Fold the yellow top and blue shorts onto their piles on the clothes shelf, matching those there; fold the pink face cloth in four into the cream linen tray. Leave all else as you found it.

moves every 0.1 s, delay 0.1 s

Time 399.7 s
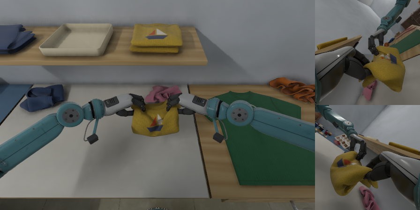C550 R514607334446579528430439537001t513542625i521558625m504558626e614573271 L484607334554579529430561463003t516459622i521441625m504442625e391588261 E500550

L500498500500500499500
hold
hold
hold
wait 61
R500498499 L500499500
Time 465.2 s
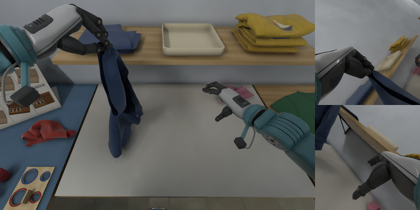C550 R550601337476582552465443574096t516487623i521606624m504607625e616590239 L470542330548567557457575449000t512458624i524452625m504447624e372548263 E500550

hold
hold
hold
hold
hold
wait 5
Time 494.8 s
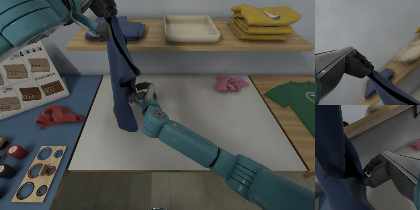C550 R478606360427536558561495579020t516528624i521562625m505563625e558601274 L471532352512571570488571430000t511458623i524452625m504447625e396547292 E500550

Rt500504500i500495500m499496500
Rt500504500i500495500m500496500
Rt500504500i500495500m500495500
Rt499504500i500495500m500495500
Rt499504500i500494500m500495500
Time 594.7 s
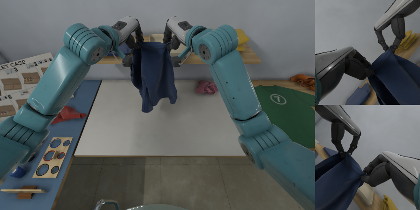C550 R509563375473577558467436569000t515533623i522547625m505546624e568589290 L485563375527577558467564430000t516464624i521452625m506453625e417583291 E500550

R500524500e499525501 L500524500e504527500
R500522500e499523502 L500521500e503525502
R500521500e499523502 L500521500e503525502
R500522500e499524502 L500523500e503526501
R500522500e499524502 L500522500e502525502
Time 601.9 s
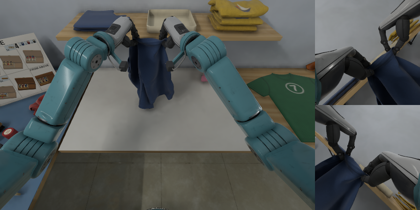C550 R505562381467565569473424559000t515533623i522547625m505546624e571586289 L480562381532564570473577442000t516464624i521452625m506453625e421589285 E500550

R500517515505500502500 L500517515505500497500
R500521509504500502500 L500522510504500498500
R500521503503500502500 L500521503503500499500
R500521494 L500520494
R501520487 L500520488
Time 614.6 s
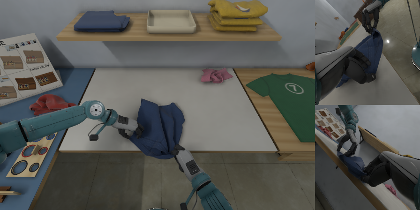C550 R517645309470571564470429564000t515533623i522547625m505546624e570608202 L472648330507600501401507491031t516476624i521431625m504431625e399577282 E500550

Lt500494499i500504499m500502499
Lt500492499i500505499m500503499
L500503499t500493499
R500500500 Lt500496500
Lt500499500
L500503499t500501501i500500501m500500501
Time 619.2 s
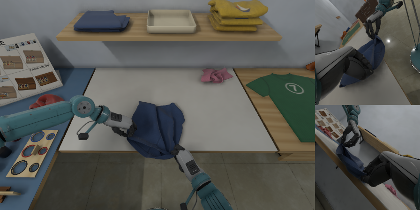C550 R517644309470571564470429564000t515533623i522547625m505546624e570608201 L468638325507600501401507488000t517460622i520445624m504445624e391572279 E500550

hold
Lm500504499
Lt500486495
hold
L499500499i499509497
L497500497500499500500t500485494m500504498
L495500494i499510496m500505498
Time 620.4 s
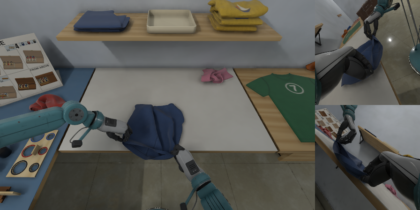C550 R517644309470571564470429564000t515533623i522547625m505546624e570608201 L464638320506600501402506484000t517460623i520446624m504446624e386571274 E500550

L493505488500497500500
Rm500494497 L494506488500496500500
L494507489500496500500
L496508489500496500500
L497507490500496500500i499511496
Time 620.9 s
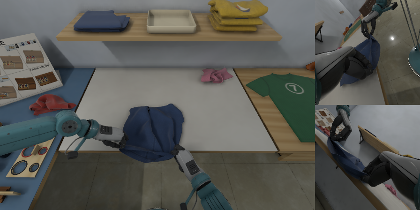C550 R517645309470571564470429564000t515533623i522547625m505546624e570608201 L461641314506600501403507478000t516458622i521446625m504448623e382570269 E500550

L498506493500497500500e497498497
L499503495
Lt502491497
L500500500m500502500
Lt501505504i499502501m500501502
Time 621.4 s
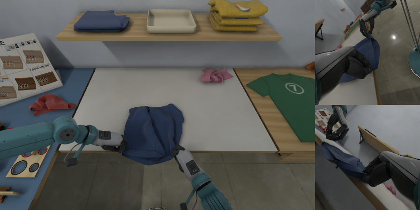C550 R517644309470571564470429564000t515533623i522547625m505546624e570608201 L460643311506600502404506474000t514454621i522448624m504448623e380570267 E500550

Lt501504504m500501502
L500500500
Lt501497499i499506498m500502500
Lt502489496i499510496m500505498
Lt503484493i499514494m501506497
Lt503483493
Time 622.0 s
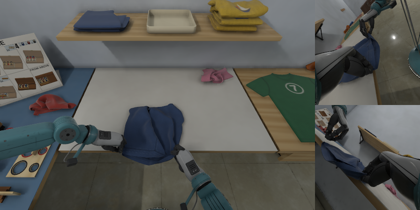C550 R517644309470571564470429564000t515533623i522547625m505546624e570608201 L460643311506600502404506474000t514456624i521449626m504451625e380570267 E500550

Lm501505497
Lt503484493i498514494
Li498513494
hold
Li496512495
Lt502486494i496511496m500504498
L499500500500500499500t501498498i498502498m499495500
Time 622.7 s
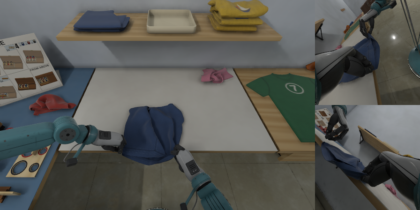C550 R517644309470571564470429564000t515533623i522547625m505546624e570608201 L460643311506600502404506474000t515455623i524450625m505451625e380570267 E500550

L498500499501499498500t501518501i500485500m499485501
L498500498501498498500t501524501i501476500m500475501
L498500498501498498500t501525501i499482500
L497500498501499497500i498486500m500487500
L497500498501499496500t500507500
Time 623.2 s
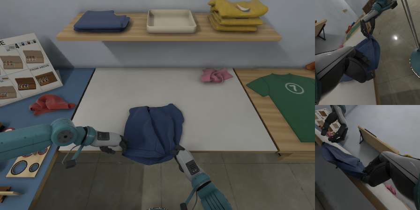C550 R517644309470571564470429564000t515533623i522547625m505546624e570608201 L460643310509600503404509472032t515476624i522430626m504428626e379569265 E500550

L497500497501498496500
L497500497502498496500
L496500497502498495500
L496500497502497494500
L497501496502497494500
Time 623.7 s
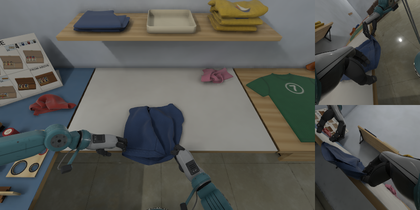C550 R517644309470571564470429564000t515533623i522547625m505546624e570608201 L458643309516598506406517470045t515483624i521423626m504423626e377569261 E500550

L497501496502497494500
L497500496502497494500
L497500497503496494500
L498500497503496493500
L499501497502497493500
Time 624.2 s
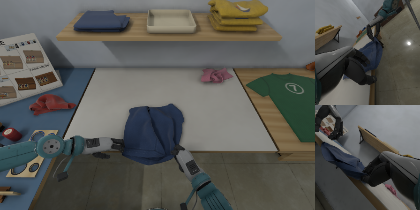C550 R517644309470571564470429564000t515533623i522547625m505546624e570608201 L457643308526596511411529465045t515483624i521423626m504423626e375569255 E500550

L499501497502497493500
L499501497503497494500
L499501497503496494500
L500502497503496494500
L501503497503496494500
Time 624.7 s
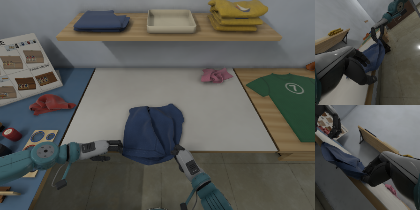C550 R517644309470571564470429564000t515533623i522547625m505546624e570608201 L457643306536592517417540462045t515483624i521423626m504423626e375575246 E500550

L501504498504496494500
L502504498504496495500
L502505497503496495500
L503505498503497495500
L503505498503497495500
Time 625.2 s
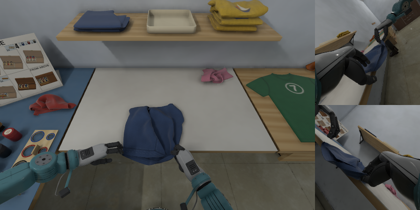C550 R517644309470571564470429564000t515533623i522547625m505546624e570608201 L458645305544586526425551458045t515483624i521423626m504423626e378583236 E500550

L504505498503497496500
L504505498502496496500
L505504499502496496500
L505504499503497496500
L504504499503497495500
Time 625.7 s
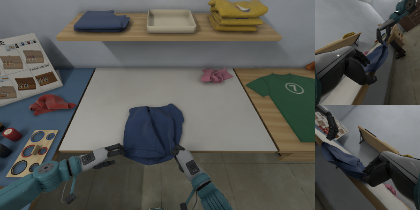C550 R517644309470571564470429564000t515533623i522547625m505546624e570608201 L459647305549581532431558456045t515483624i521423626m504423626e384590228 E500550

L504503499502497496500
L505503501501498498500
L505502502
L505501503
L505500503
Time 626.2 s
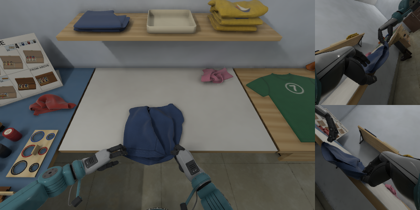C550 R517644309470571564470429564000t515533623i522547625m505546624e570608201 L462649305552577537437564456045t515483624i521423626m504423626e389595224 E500550

L505500504
L504500504
L504501504
L504501504
L504500504
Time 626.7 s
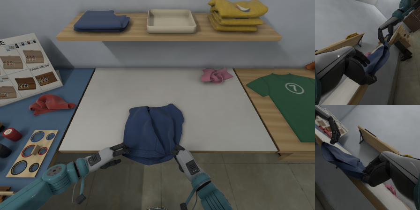C550 R517644309470571564470429564000t515533623i522547625m505546624e570608201 L464649307552577537437564456045t515483624i521423626m504423626e390596226 E500550

L504500504
L504500504
L504500504
L504500504
L504501504
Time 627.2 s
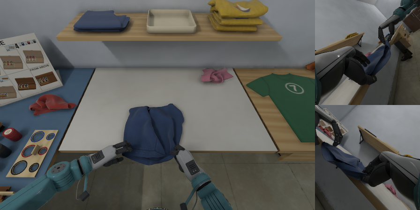C550 R517644309470571564470429564000t515533623i522547625m505546624e570608201 L467649309552577537437564456045t515483624i521423626m504423626e391597228 E500550

L504500505
L504500505
L504500504
L503501503
hold
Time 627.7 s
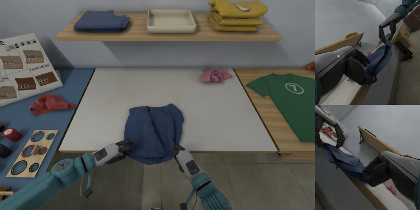C550 R517644309470571564470429564000t515533623i522547625m505546624e570608201 L469649311552577537437564456045t515483624i521423626m504423626e392598231 E500550

hold
hold
L501499500t500505500i500495500m500495500
L503500501
L505500502501500499500
L506500502t500502500
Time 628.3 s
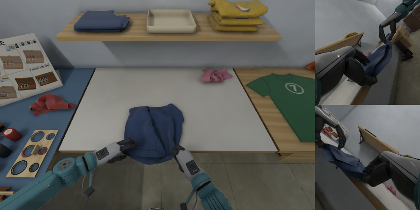C550 R517644309470571564470429564000t515533623i522547625m505546624e570608201 L470649312552577537437564456054t515487624i521419626m504419626e393599231 E500550

L506500501
L505500502
L506500502
L506500501
L505499501
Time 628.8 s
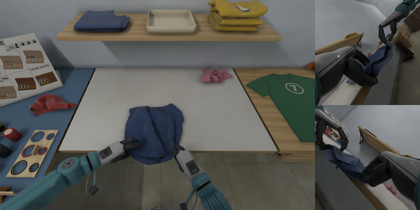C550 R517644309470571564470429564000t515533623i522547625m505546624e570608201 L473649313553576537438565456056t515489624i521418626m504418626e395600232 E500550

L503499501
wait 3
Lt500499500m500501500
Lt500494500i500505500m500505500
L499500500
L498499500t500495500i500505500m500506500
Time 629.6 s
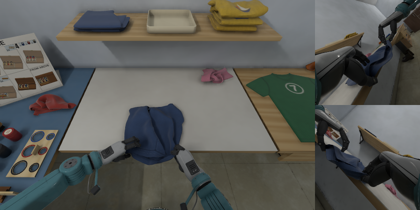C550 R517644309470571564470429564000t515533623i522547625m505546624e570608201 L474649313553576537438565456053t515487624i521419626m504420626e395600233 E500550

L498499500t500496500i500506500m500506500
L498498500t500496500i500506500m500506500
Lt500496500i500506500m500506500
L498499500t500496500i500506500m500506500
L498499499t500496500i500506500m500506500
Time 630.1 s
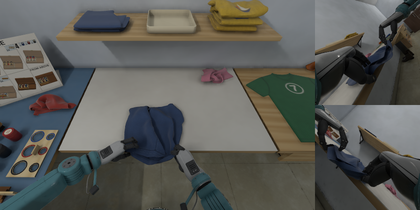C550 R517644309470571564470429564000t515533623i522547625m505546624e570608201 L473648313553576537438565456036t515480624i521429626m504429626e395600233 E500550

L498499499t500496500i500506500m500506500
L498499500t500496500i500507500m500506500
L498499500t500495500i500507500m500506500
L498499500t500495500i500507500m500506500
L498499499499500500500t500495500i500507499m500506499
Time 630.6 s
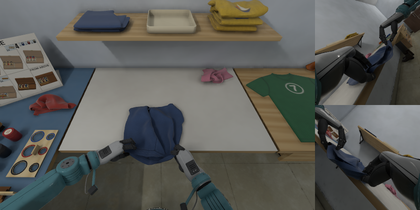C550 R517644309470571564470429564000t515533623i522547625m505546624e570608201 L472648313553576537438565456021t516475624i521439626m504439626e394599232 E500550

L498499499t499495500i500507499m500506499
L498498500t499495500i500506500m500506500
L498498500t500494500i500505500m500505500
Lt500494500i500507499m500506500
L499499499t500494499m500506499
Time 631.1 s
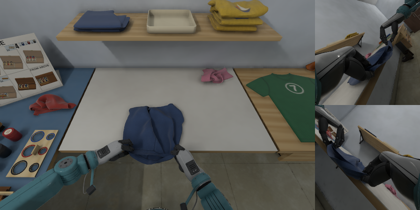C550 R517644309470571564470429564000t515533623i522547625m505546624e570608201 L471647313553576537438564456006t515468625i521447626m504447626e393598232 E500550

L498499499t500493499
Lt500496499m500502499
Lt501487496i499508497m501504498
Lt502479492i498514494m501507496
Lt503473489i498518492m501509495
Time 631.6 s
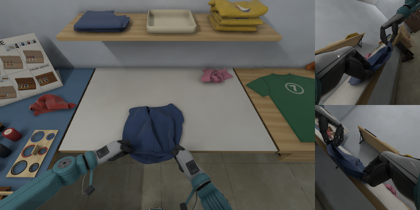C550 R517644309470571564470429564000t515533623i522547625m505546624e570608201 L471647312553576537438565456000t515465625i521450625m504451626e392598232 E500550

Lm501509495
Li495516493
hold
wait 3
L499499500
L497499499500500501500
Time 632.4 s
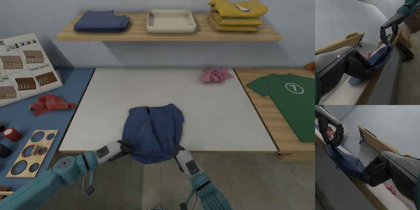C550 R517644309470571564470429564000t515533623i522547625m505546624e570608201 L471647312553576537438565456000t516465625i522451625m505452625e392598232 E500550

L496498499
L495498498
L495497498
L494497498
L493497499
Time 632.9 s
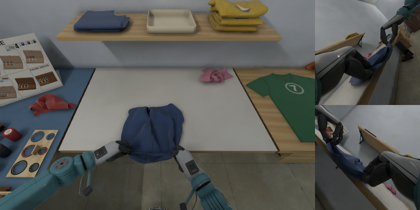C550 R517644309470571564470429564000t515533623i522547625m505546624e570608201 L469646312553577537437564456000t516464625i522451625m505452625e391597231 E500550

R500500500 L501501501
L502502502m500508496
hold
hold
Li497518492
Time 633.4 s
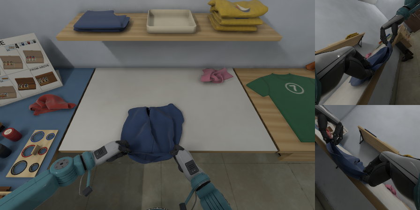C550 R516644309470571564470429564000t515534623i522548625m505546624e569608201 L469646312552577537437564456000t516464625i522450626m503453625e391597231 E500550

Lt502474490m502508496
L499499501
R501497502 L499496502501499500500
R501494504 L499492504501499499500
R501490506500499500500 L500489505501499499500
R502489508 L500487505501499499500
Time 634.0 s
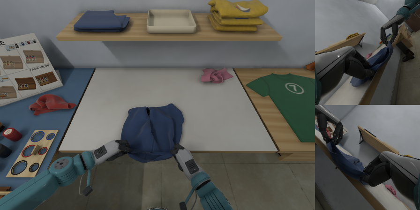C550 R517643310470571564470429564000t515534623i522548625m505546624e570608202 L469645312553576538438565456000t516464625i521450626m505452626e391597231 E500550

R502486509499498499500 L501485506502498498500
R502485510 L501483507502498498500
R502482512 L502480508502498498500
R502481514500498500500 L501478510502498498500
R503479515 L502477511502497497500
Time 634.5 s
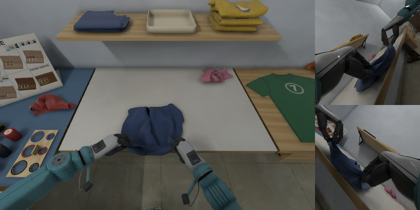C550 R517636314469571563469430564000t515534623i522548625m505546624e577609208 L470636315553574541441567455000t516464625i521450626m505452626e389595232 E500550

R504477517500498500500 L504476513
R504476519501498500500 L504475516501498499500
R504475520501498501500 L505474518501497499500
R506475520501498501500 L505474519501497499500
R507475520501498501500 L506475519502498499500
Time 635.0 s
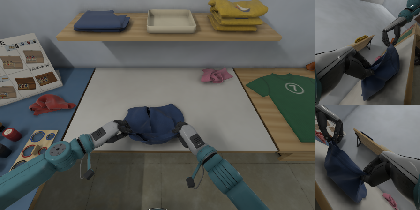C550 R519624323467571562467429563000t515534623i522547625m505546624e587609221 L472624323554571545445570454000t515464625i521450625m505452626e385591240 E500550

R507475521502498501500 L506475521502498498500
R507476521 L506476522501498498500
R508476521501498500500 L506476522501497499500
R508476522501498501500 L507476522501497499500
R508476522502498501500 L507476522501498499500
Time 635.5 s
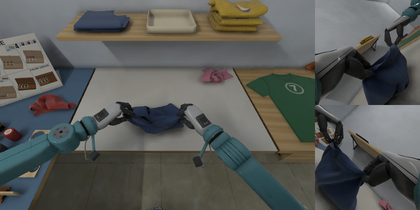C550 R522613333464569563466428560000t515534623i522548625m505546624e596606236 L475612333553569549449572454000t515464625i521450625m505452626e383583254 E500550

R507476521502498501500 L506476522501498499500
R507476521 L505476522501497499500
R507476521501498501500 L506476522501497499500
R507476521502498501500 L505476521501498499500e503480523
R507475521502498501500 L505475520501498499500e503480521
